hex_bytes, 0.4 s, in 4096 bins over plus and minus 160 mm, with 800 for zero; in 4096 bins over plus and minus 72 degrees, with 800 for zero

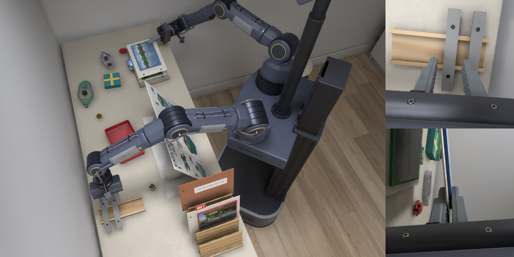R -215 1307 1323, -78 6 -62, 8 -98 -20, 5. L -306 1318 475, 10 96 -27, -95 1 -32, 34. Base. Camera 1394, 0 85 52, 100 0 0

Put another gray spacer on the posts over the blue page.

80A7E8802805801801FFF7FD81380B80080780FB0B800800800
